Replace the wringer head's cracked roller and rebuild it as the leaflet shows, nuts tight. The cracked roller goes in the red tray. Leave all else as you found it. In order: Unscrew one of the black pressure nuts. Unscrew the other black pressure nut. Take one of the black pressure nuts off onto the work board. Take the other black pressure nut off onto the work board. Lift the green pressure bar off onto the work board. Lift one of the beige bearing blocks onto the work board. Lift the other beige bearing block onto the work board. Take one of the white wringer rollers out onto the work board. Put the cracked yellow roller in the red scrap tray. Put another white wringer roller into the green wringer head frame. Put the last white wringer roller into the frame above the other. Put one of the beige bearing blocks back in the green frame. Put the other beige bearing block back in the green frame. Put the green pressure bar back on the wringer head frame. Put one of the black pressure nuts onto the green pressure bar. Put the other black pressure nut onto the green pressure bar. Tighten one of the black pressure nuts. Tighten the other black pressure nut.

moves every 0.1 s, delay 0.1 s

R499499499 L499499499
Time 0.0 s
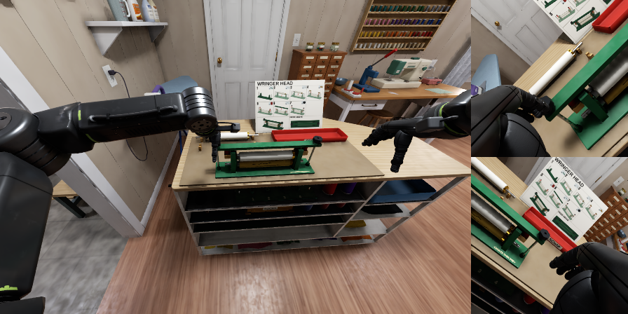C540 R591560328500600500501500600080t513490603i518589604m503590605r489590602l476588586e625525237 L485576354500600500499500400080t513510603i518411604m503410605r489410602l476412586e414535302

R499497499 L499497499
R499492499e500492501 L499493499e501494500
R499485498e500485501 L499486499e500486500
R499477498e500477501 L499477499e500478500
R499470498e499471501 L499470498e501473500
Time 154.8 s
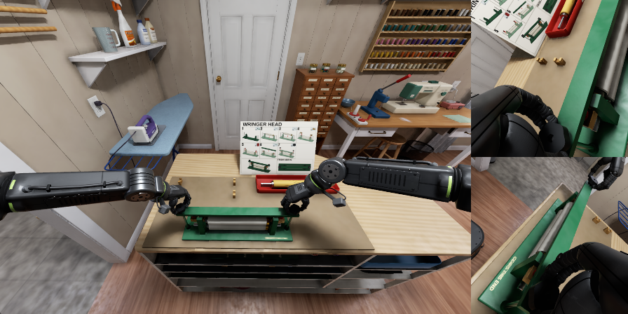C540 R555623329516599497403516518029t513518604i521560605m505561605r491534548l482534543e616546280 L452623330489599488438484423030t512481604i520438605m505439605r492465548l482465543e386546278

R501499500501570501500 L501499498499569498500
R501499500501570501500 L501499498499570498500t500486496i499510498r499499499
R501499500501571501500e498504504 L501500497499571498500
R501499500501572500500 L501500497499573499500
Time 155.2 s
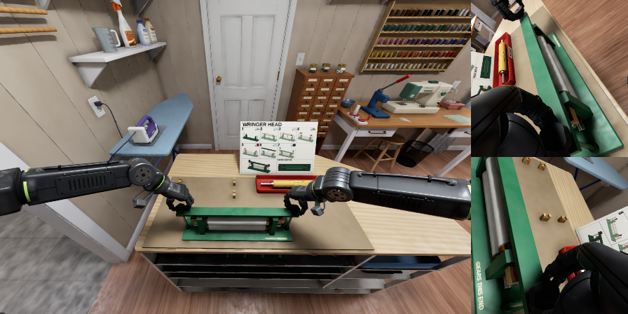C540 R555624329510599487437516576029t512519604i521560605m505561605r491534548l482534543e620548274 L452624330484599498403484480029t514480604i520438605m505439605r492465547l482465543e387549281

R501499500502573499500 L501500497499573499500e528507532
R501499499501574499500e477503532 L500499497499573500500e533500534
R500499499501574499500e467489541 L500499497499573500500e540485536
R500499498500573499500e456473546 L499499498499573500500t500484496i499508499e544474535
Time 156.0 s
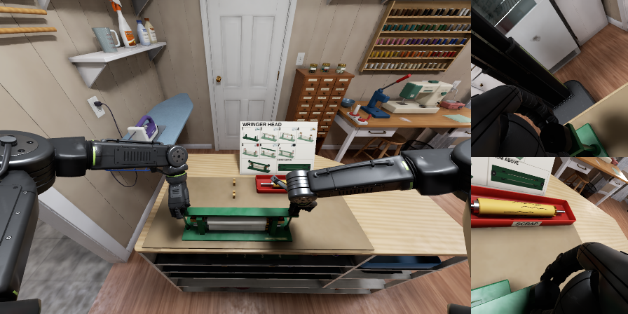C540 R554624329485599493586517548029t513519604i520561605m505561605r491535547l482535543e602541293 L452624330501599515499485599029t513482604i520439605m505440605r491464547l481465543e407543299

R500498498499549498500 L499499499500548501500
Re477486509 L499499499500526501500
hold
hold
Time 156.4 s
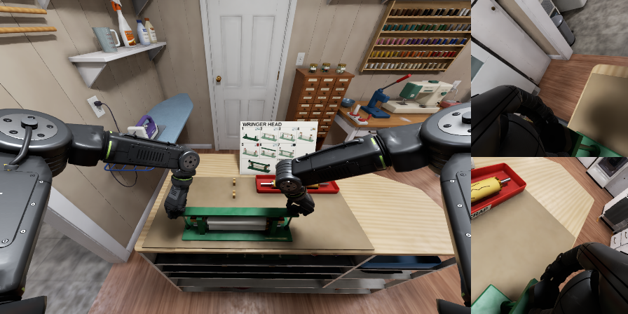C540 R554624329484599501599516499029t514519604i520561605m506561605r491535547l482535543e589531299 L452624330507599512548486587029t513482604i520439605m505440605r491464547l481465543e416536303

hold
Rt502515496r500501500 Lt499485497m500507498
R500499499500498500500t501507499i499495499m500496499 L500499499500498500500t499493499i500503500m500503499
R500499499500494500500t500499500i500501500m500501500r500499500e496495500 L500499499500494500500t501500500i500499500m500500501
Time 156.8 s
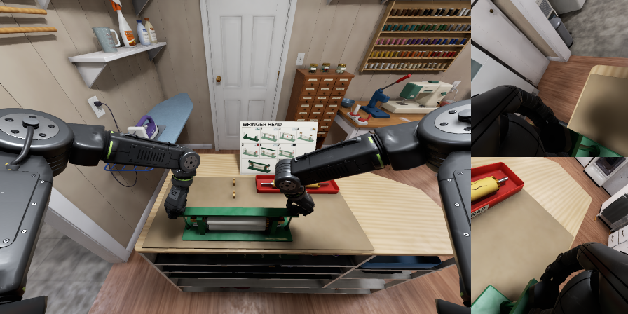C540 R554624329485599500599515498030t514519604i520561605m506561605r492536547l482535543e588531300 L452624330507599512549486586030t512482604i520439605m505440605r491464547l481465543e417536303

R500499499500485500500r500499500 L500499499500485500500t500501500m500499500
R500499499500474500500t500499500i500502500m500502500 L500500498501474500500t500501500i500498500m500499500e494504498
R500499499500459500500t500499500i500502500m500502500 L500500498501458500500t500502500i500498500m500498499
R499499500500446500500t500497500i500503500m500503500 L501500499501445500500t501503500i500497500m500497500e484505493
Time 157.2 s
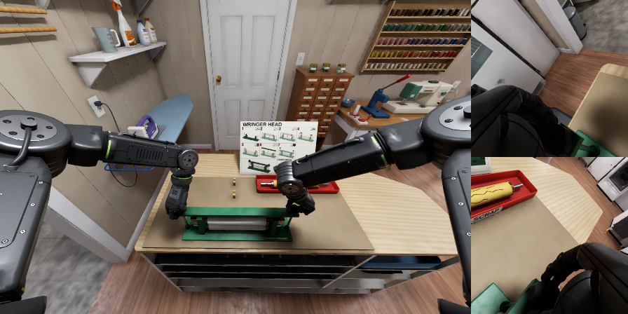C540 R555624329485599497597515517034t514516605i520563605m505563605r492535547l482535543e588529299 L452624330504599514532485594034t512484605i520437605m506438606r491464547l481465543e416537303

R499499499501438500500e534509482 L501499499500437499500m500497500
R498499499501435500500i500501500m500501500r500500501l500500501e549525475 L501499499500433499500r500501502l500500501e469512484
R499500498501434500500t499499500r500499503l501497503e560540466 L501499499500432499500t500501500r500502505l501502504e461519478
R500499499501434500500t499499500r500499506l500499503e559546460 L502499499500432500500r500501504l500501503e456527472
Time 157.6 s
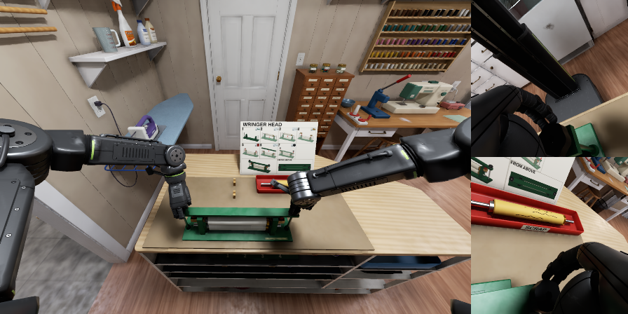C540 R554624329490599488565516575039t514514605i520565605m505566605r492535548l482535543e597530294 L452624330494599514464485592039t513487605i520435605m506435606r491465548l481465543e409538300

R501499500501434500500l500499502e555547455 L501499500500432500500r501502503l501501504
R501499500501434500500l500500501e544542457 L500499500500431499500r500500504l500501503e463517469
R502500500501434500500r500500502l500500501e531531464 L500499500500431499500l501501503
R502500499501434501500r500500502l500500501 L500499500501431499500r500499503e470508468
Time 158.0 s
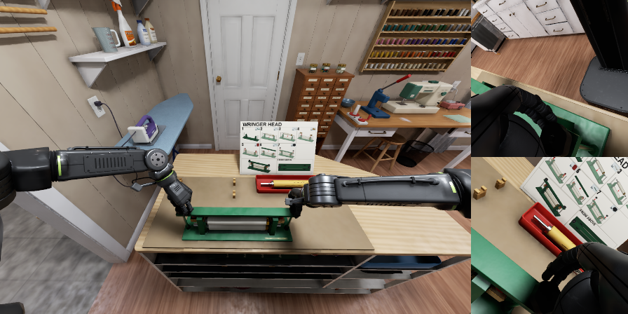C540 R554624329501599484496516599040t513513605i520565605m505566605r492534553l482533546e615544281 L452624330485599506410484540040t513487605i520435605m506435606r492467553l482467548e396544291

R500499499501433501500l500500501e512509483 L500499500501432499500l500500501e475509471
R500499499500433502500r500500501l500500501 L500499500501432499500r500500501l500500501e478511473
R500499500500434502500r500500501l501500501 L500499500501432499500
R499499500500434502500l501500501 L500499500501432499500
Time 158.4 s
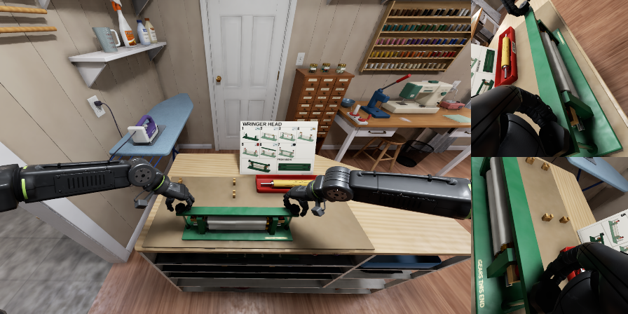C540 R555623329512599489429517568040t513513605i520565605m505566605r492534555l481533547e620548274 L452623330484599494408483465040t513487605i520435605m506435606r492466555l482467550e387546281

R499499499500434502500l500500501 L501498500502432499500
R499498499500433502500l500500501 L501498501502432499500
R499499498499433501500l500500501e481508527 L500498501502431500500
R499499498499433501500l500500501e476504531 L499499501502431500500
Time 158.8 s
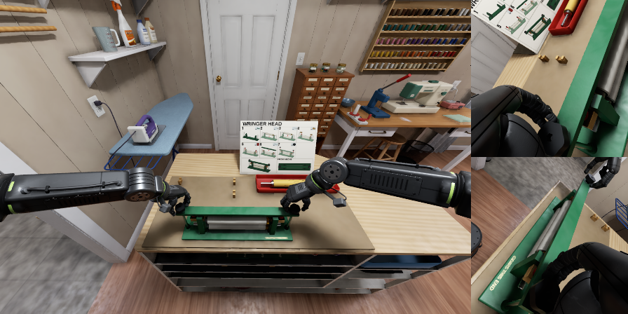C540 R555623329516599500401516501040t513513605i520565605m505566605r492534555l482533548e617550278 L452623330493599485458483411040t513487605i520435605m506434606r491466556l482467550e385548278

R499499498499433501500e473500532 L499499500502431500500
R499499498499435501500e470495532 L499499499502434501500e528495533
R500499498500443500500e471489529 L500499499501442501500e530485533
R500499498500454500500l501500501e473484524 L500498499501454502500e530479530
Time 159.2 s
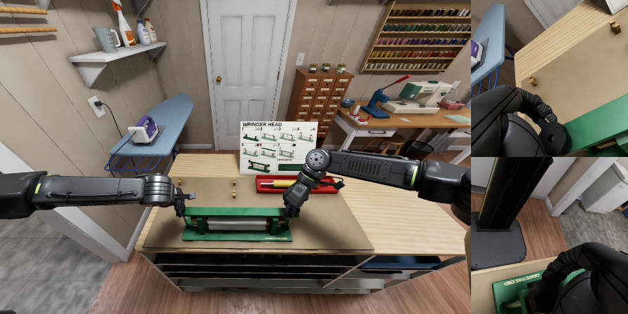C540 R554624329511599510427514433040t513513605i520565605m505566605r492534555l482533549e610552288 L452624330506599485532484407040t513487605i520435605m506434606r491466556l482467550e390550285

R501499499500471499500 L500498499501471502500
hold
L499499498500495501500
hold
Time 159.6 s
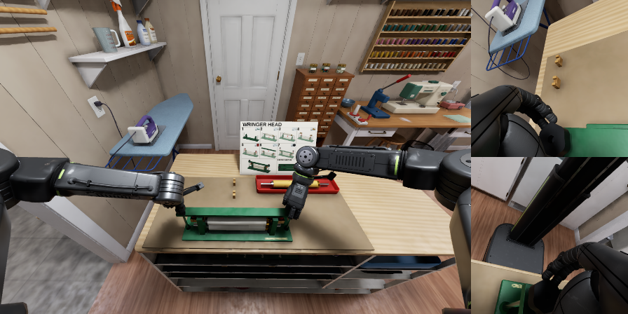C540 R554624329507599513452515413040t513513605i520565605m505566605r492534555l482533550e603548293 L452624330509599489561485422040t513487605i520435605m506434606r491466556l482467550e397545292

hold
R500499499500500500500
Rt500505500i500495500m500495500 Lt500495500i500505500m500506500
hold
Rt500505500i500495500m500495500 Lt500495500i500505500m500506500
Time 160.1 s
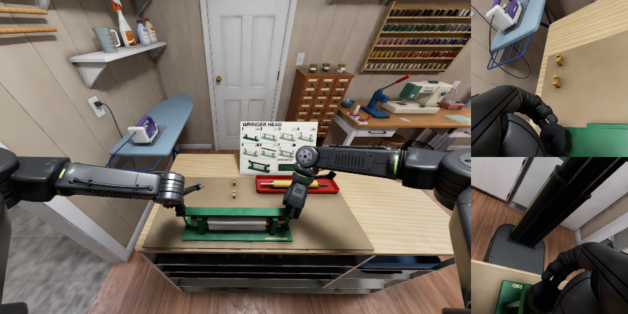C540 R554624329507599513453515413035t513515605i520563605m505563605r492534555l482533550e603548293 L452624330509599488561485422035t513485605i520437605m506438606r491466556l482467550e398545292

Rt499500500i500499500m499500500 Lt499500500i500501500m500502499
Rt500513497i499494498m500494498r500500499l500500499 Lt501487497i499506498m499507497r500500499l500500499
Rt502526492i498487497m500488496r500500497l500500498 Lt502474492i498513497m499513495r500500497l501500498
Rt504535486i498483495m500484494 Lt503465486i498518495m499518493
Rt504533487i498483495l500500498 Lt503467487i498517495r500500498l501500498
R500499498500507500500t504534487i498482495m499483494r500500498l500500498 L500499499500508500500t503466486i498518495m500518493r500500498l500500498e500494499
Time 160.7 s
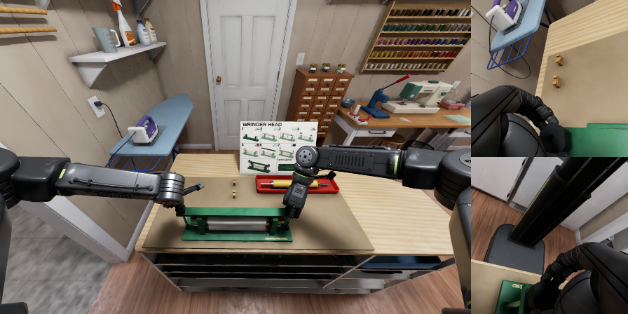C540 R554624329507599513453515413029t513519604i520561605m505561605r492534554l482533549e603548293 L452624330509599488561485422029t513482604i520440605m505440605r492466554l482467549e398545292

R499500498501521500500r500500498 L500499499500521500500t502470489i498516496m500516494r500500498
R499500499501537500500t504534486r500500498l501500498e514497487 L501499499500538500500t501476492i499512497m500513496r500500498l500500498
R499500499501552500500 L501500499499552499500r500500498e475504475
R499500500500561500500t502527491i499487497m500488496r500500498l500500498 L501500499499562499500r500500498l501499498e468515467
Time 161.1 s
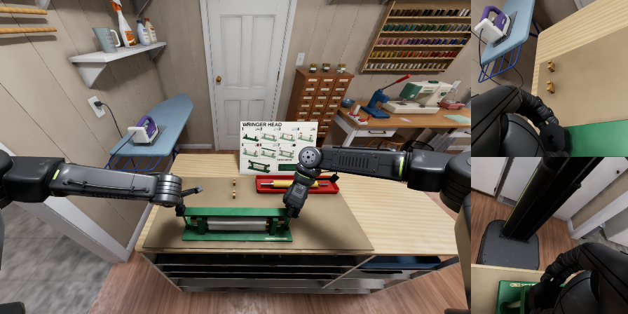C540 R554624329510599511438515423028t513519604i520559605m505560605r492534551l482533546e605547291 L452624330506599487545485412028t513481604i520440605m505440605r492466551l482467546e396544290

R499500500500565500500t502526491r500500498e526499472 L501500499500566499500r500500498
R500500500500566500500t503530489i498485496m500486495l500500498e526505471 L501500498501568499500t502473490i498514496m500515494r500499498l500499498e478513472
R500500500501566501500t503533486i497484495m499485494r500501499l500501499e524508471 L501500498501569499500t502469488i498516495m500517493
R501500500501567501500t504535486i497483495m499484494l500501499e521505473 L501500498500569499500t503467487i498518495m500518493e492508488
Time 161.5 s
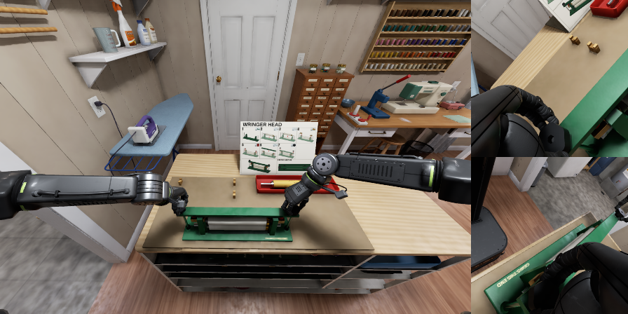C540 R555624329516599502403516482028t513518604i521559605m506560605r492533549l482533544e613546283 L452624330496599485476484404028t513481604i520440605m505440605r492466549l482466544e387547281

R501499500501567501500r500501499e517505476 L500500498500568499500t503467486r500499499l500499499
R501499500501567501500l500501499e512508482 L500500498500568499500
R501499500501567500500 L500499498500568499500
R501500500501567500500 L501499498500569499500
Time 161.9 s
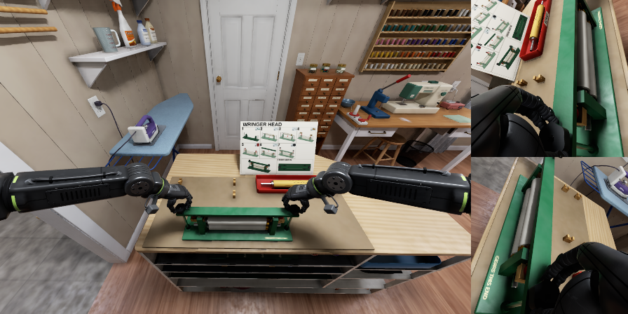C540 R555624329513599491417516554028t512519604i520560605m505560605r492534548l482535543e619548275 L452624330486599492416484448028t513481604i521440605m505440605r492465547l482465543e385548278

R501500500501567500500t505533486r499501499 L500500498499569499500
R501500500501567500500 L500500498499569499500
R502500500501568500500e484505523 L500500498499569500500e527505532
R501500499501568499500e477496532 L500500498499569500500e532497534
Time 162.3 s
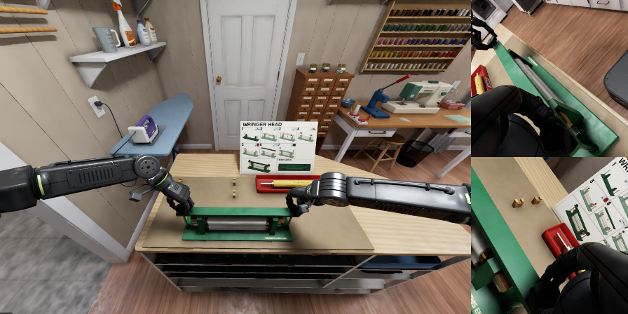C540 R554624329503599485476516596028t512519604i520560605m505561605r491535547l482535542e619551275 L452624330485599504404485522028t514481604i521440605m505440605r492465547l482465543e390552285

R501500499500567499500e468481540 L500500498499570500500e538484535
R501500499500563499500e461472542 L500499498499565500500e540476533
R501499498500556498500e459467538 L500499498499557501500e537474528
R501499498499548498500e461469532 L500499499500548501500e533477521
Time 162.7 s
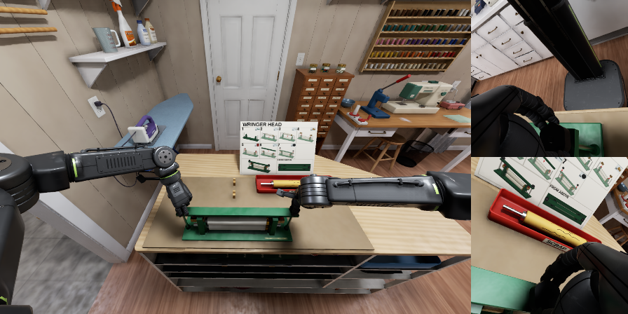C540 R554624329491599487548516586028t512519604i520560605m505561605r491535547l482535542e611548286 L452624330493599513447485583028t514481604i521441605m505440605r492465547l482465543e400549295

R501499498499540498500e464472525 L499499499500540501500e528481517
R501499498499534499500e467476520 L499499499500534501500t499466486r499499500
R501499498499529499500e473480515 L499499499500529501500
R501499498499525499500t509533486m499481493r500501500e477484512 L499499498500525501500t497467486i498519494e515493507
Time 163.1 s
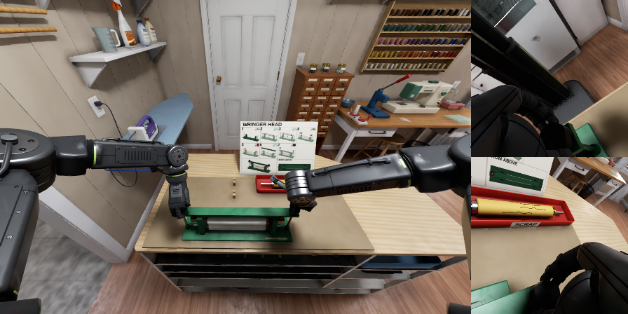C540 R554624329487599493584515553028t510520604i520559605m506561605r491535547l482535542e600538294 L452624330500599515493485599028t517481604i520440605m505441605r492465547l482465543e409542300

R501499497499522499500e478486510 L498499499500522501500
R501500497499519499500e481487508 L498499499500519501500e513492506
R500499497499516499500 L498499499500516501500t496467486m500515494
R500499497499512500500t512534486e488495505 L498499499501512501500
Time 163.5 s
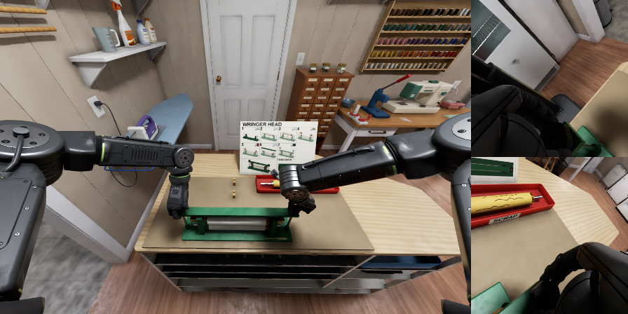C540 R554624329485599496594515532028t509519604i521559605m507561605r491536547l482535542e593533297 L452624330503599514516486598028t517481604i520439605m504442605r491464547l482465543e412540302

R500499497499508500500
Lt494468486
hold
Rt513534486
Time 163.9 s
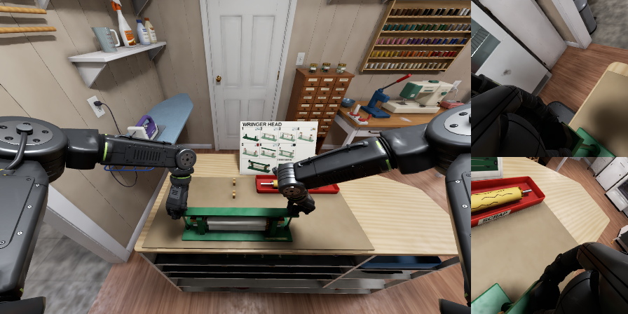C540 R554624329485599498597515520028t509519604i521558605m507561605r491536547l482535542e590531298 L452624330505599514528485595027t517480604i520439605m503442605r491464547l482465543e414539302

hold
Rt511527491i498488497m498485495 Lt497475492i498515496m501512496
Rt503510498i499496499m499495499 Lt498491498i499505499m501504499
R500498497t499500500i500501500m500501500 L499498499t500501500i500499500m500499500
Rt499499500i499501500m500501500 Lt500501500i500499500m500499500
R500496497t499498500i499501500m500501500 L499496499t499501500i500499500m500499500e504496501
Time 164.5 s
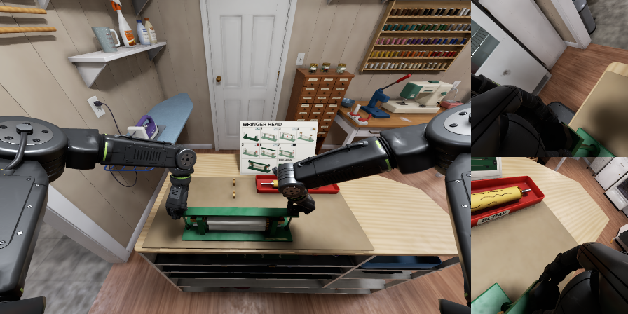C540 R554624329485599498597515519030t510518604i521560605m507563605r491536547l482535542e590531298 L452624330505599514528485595030t516482604i520438605m503441605r491464547l482465543e414539302

R500486498i499502500m500501500e495485497 L499486498t500502500i500498500m500498500e506485499
R500473498t500494500i500505500m500505500r500499501l500499501e495474492 L500472498t499506500i500495500m500495500r500501501l500501501e508471497
R500457499t502490500i499511500m499510500l501498502e493461487 L500457498t498510500i500490500m502489500r500501504e511459493
R500450498t503488500i499512500m499512500r500498505l500499503e495458482 L500450498t498511500i500489500m502488500r500501503l500501503e515452489
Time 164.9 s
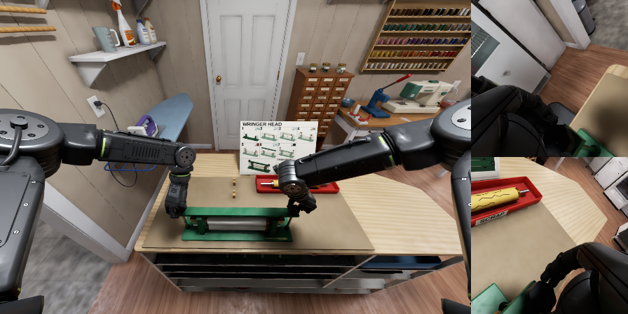C540 R554620329485599497597515519037t509515604i521563606m507566605r491536547l482535543e590527297 L452620330505599514529485595036t516485604i520435606m503437606r491464548l482465543e415534301

R500453498t502492500i499507500m499506500r500499504l500499503e496464482 L500453499t498508500i500494500m502492500r500501505e516456489
R501463499m499501500l500499505e496472485 L500463499l501501505e516465490
R501477499t501499500r500500502e496483491 L500477500t499501500r500501504e511479494
R500489500l501500503 L500489500r500500502l501501503
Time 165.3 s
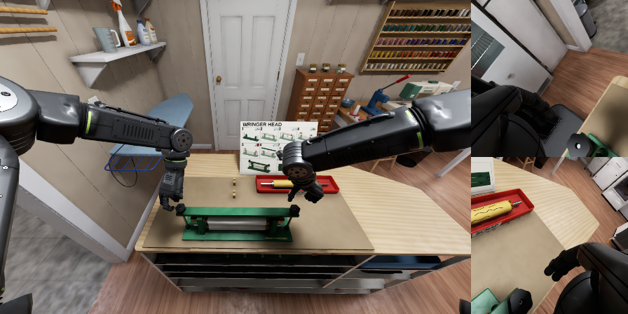C540 R555605329485599498597515519058t512504605i520574606m506575605r491534552l482533547e589515292 L452605330505599515529485595057t513496604i520426606m505426606r491466553l482467547e419520298

Rr500500502
Rr500500502 Lr500500501l500500501
hold
Rr500500501 L500499498
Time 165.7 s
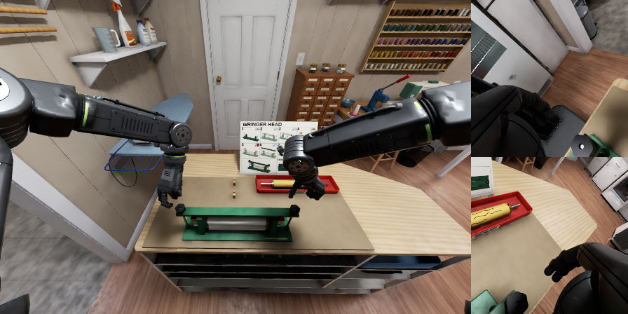C540 R555603329485599497597515519058t512504605i520574606m506575606r492534554l482533550e588512290 L452603330504599514529485595057t513496604i520426606m505426606r491466555l482468550e420517297

Rr500500501
hold
hold
hold
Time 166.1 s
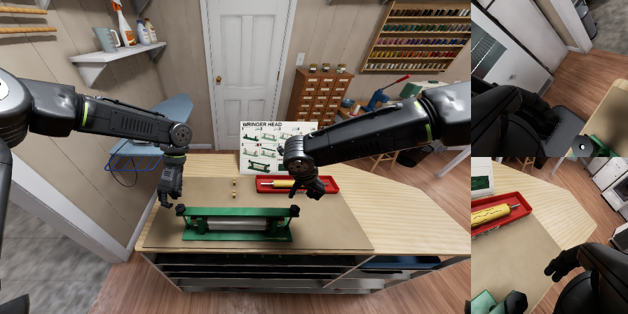C540 R555603329485599497597515519058t513504605i520574606m506575606r492534555l482533550e588512290 L452603330504599514529485595057t513496604i520426606m505426606r491466556l482467550e420517297

hold
hold
hold
hold
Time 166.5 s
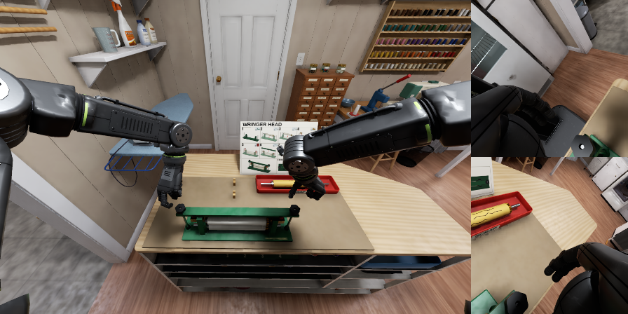C540 R555603329485599497597515519058t513504605i520574606m506575606r492534555l482533550e588512290 L452603330504599514529485595057t513496604i520426606m505426606r491466556l482467550e420517297

hold
hold
hold
hold
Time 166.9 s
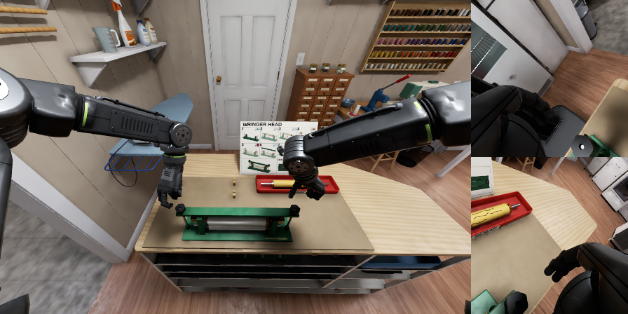C540 R555603329485599497597515519058t513504605i520574606m506575606r492534555l482533550e588512290 L452603330504599514529485595057t513496604i520426606m505426606r491466556l482467550e420517297

done
